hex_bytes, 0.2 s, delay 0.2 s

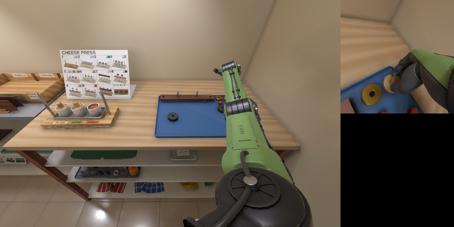R 375 450 686, 0 100 0, 87 0 50, 17, tips 15 29 125, 24 61 126, 6 62 126, -10 40 66. Base. Head -38 41. Camera 1352, 0 66 75, 100 0 0

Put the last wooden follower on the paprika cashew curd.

8018057838017FF7F2FF28008277F27FA7E67FD7FA7EB7FE8008007F3800800800800800
